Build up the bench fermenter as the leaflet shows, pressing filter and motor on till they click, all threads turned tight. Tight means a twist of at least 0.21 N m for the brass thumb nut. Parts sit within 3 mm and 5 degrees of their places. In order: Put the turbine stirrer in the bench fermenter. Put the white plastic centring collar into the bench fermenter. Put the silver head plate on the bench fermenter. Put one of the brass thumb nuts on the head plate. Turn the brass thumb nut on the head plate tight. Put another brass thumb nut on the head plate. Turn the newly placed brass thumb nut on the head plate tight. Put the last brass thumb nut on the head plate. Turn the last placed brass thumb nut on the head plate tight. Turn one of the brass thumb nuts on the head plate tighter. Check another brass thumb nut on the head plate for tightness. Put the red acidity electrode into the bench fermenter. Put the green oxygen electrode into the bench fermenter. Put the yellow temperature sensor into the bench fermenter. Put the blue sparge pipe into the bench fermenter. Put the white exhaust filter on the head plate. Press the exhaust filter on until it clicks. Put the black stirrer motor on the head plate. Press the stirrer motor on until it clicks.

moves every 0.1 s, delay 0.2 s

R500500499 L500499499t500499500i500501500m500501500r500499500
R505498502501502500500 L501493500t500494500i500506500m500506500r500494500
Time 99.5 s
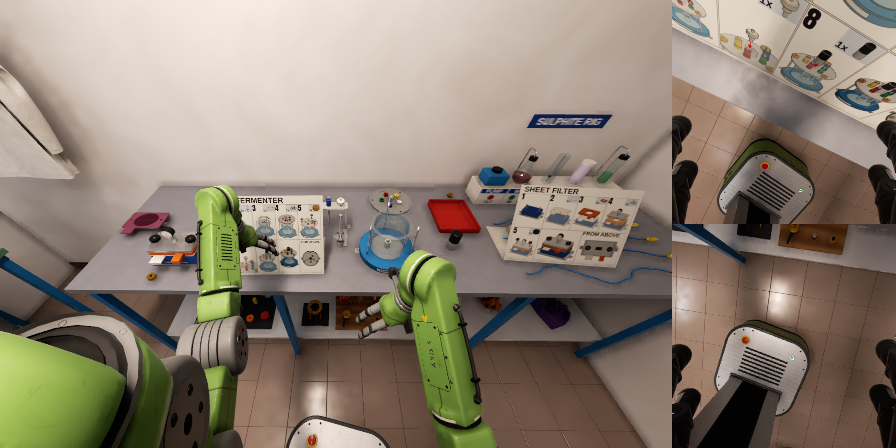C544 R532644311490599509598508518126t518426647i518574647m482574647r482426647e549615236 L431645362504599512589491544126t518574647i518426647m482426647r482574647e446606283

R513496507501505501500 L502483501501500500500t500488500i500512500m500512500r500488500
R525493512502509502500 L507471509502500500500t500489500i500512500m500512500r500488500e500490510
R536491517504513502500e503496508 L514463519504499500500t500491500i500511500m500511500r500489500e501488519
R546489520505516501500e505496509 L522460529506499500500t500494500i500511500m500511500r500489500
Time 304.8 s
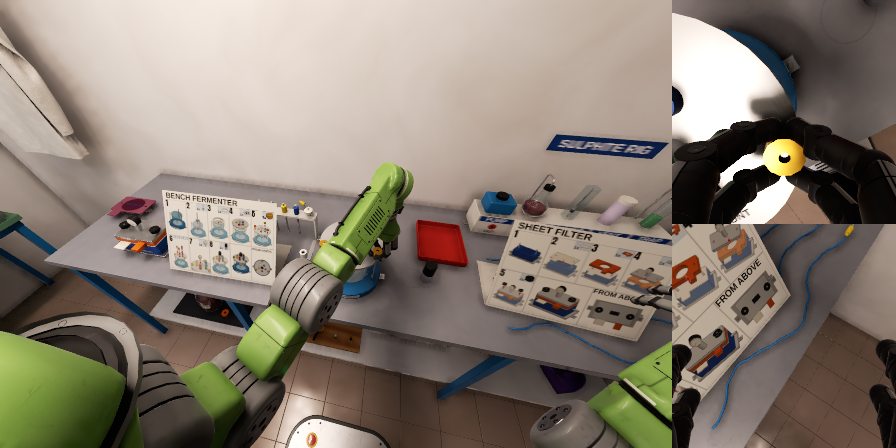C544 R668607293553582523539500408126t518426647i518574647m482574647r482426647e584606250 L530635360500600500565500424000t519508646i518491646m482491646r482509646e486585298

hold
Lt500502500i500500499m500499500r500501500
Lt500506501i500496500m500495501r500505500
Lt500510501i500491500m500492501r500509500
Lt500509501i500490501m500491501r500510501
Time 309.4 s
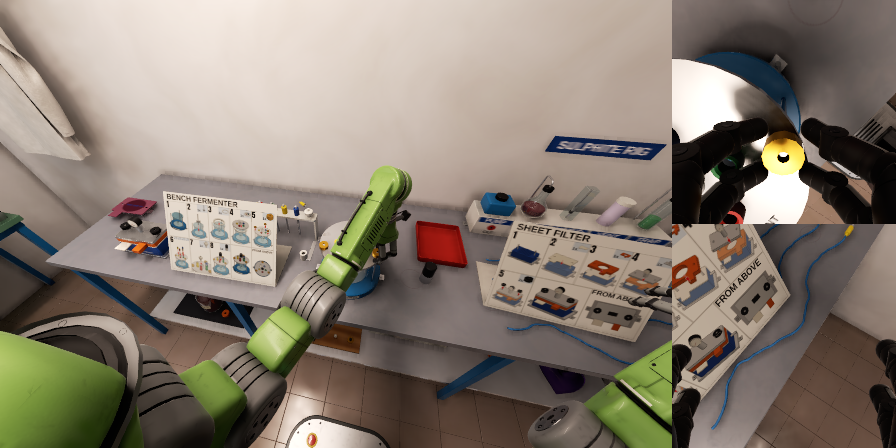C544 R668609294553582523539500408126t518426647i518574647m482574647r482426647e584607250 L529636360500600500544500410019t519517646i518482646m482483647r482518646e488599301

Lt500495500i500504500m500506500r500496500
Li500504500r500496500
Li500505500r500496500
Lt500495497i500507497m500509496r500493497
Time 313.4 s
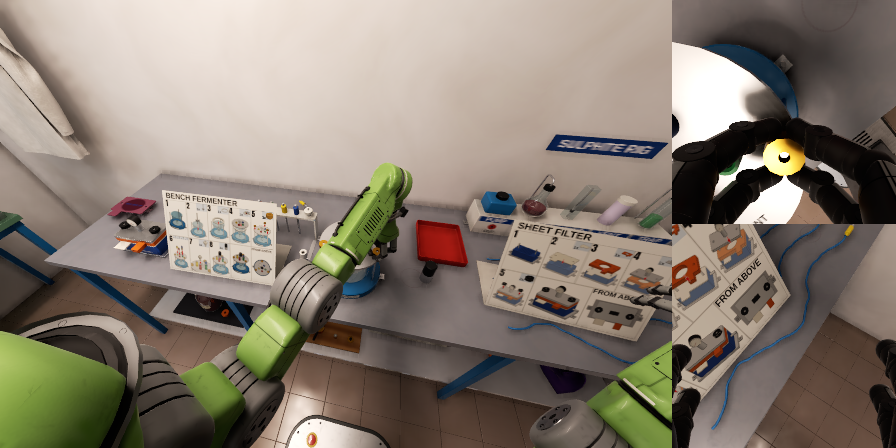C544 R668608294553582523539500408126t518426647i518574647m482574647r482426647e584606250 L529636360500600500556500417002t519508646i518491646m482492646r482510646e486586298

Lt500503500i500498500m500497500r500503500
Lt500508501i500493501m500492501r500507501
Lt500510501i500491501m500489501r500509501
Lt500508500i500491500m500490501
L498500499i500495500
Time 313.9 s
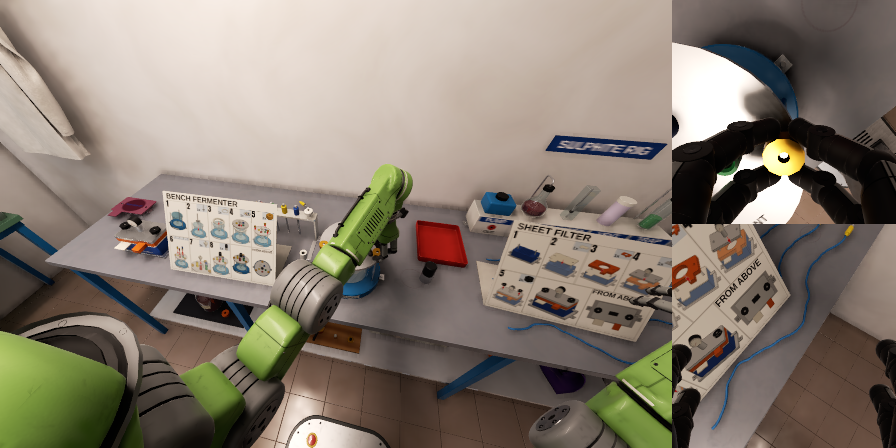C544 R668608294553582523539500408126t518426647i518574647m482574647r482426647e584606250 L530636360500600500556500417010t519514647i518487646m482488646r482513647e486586298

hold
hold
L499499499500496500500
L499499499500476500500
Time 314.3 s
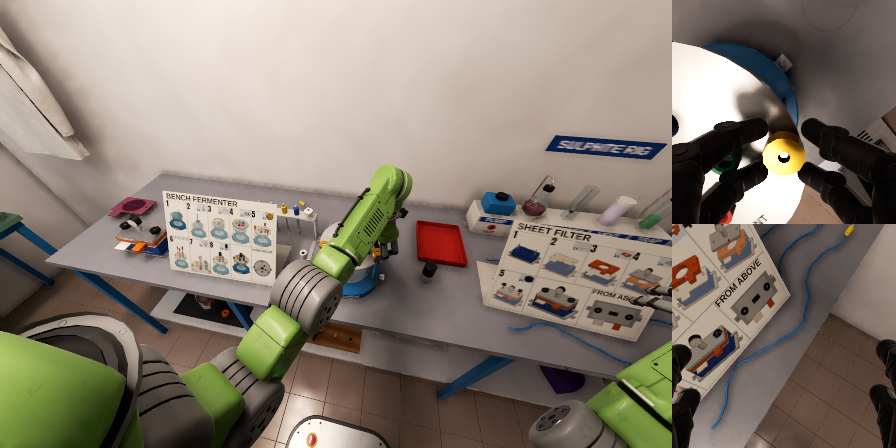C544 R668608294553582523539500408126t518426647i518574647m482574647r482426647e584606250 L529636360500600500556500417022t519519646i518481647m482480647r482519647e486586298

L499499499500454500500
L498499499500443500500
L498499499500440500500m500501500
L499500499501440500500
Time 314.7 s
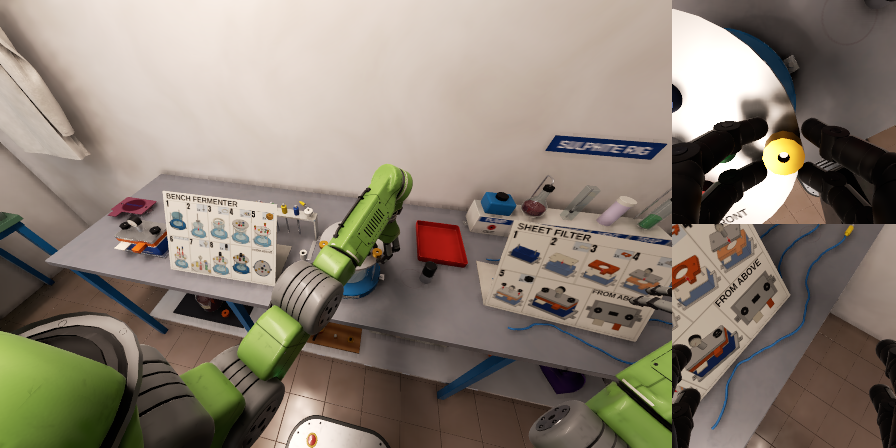C544 R668608294553582523539500408126t518426647i518574647m482574647r482426647e584606250 L530636360500600500586500449023t519520646i518481647m482480647r482519647e486589299

L499500499501440500500
L498500499500440500500
L498499499500440500500e501505504
L499499499500440500500e501500502
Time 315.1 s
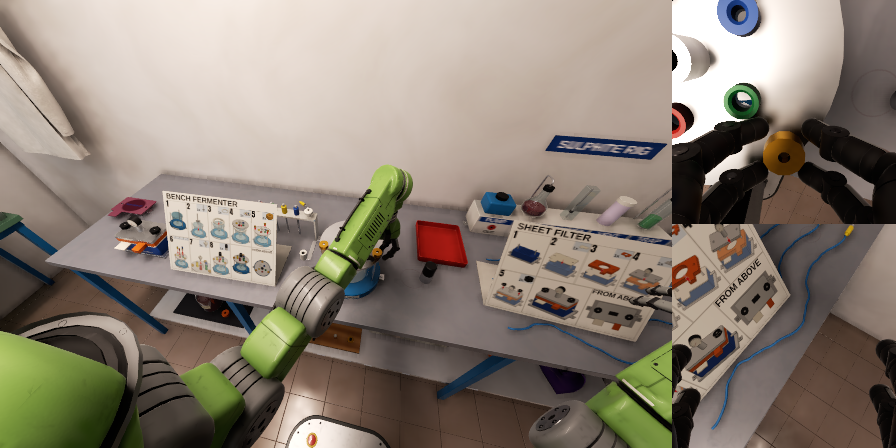C544 R668608294553582523539500408126t518426647i518574647m482574647r482426647e584606250 L530636360500600500594500534022t519520646i518481647m482481647r482519647e487595300

L499499499500441500500e501499502
L499499499500441500500e501500502
L499499499500440500500e500500502
L499499499500440500500e500499502
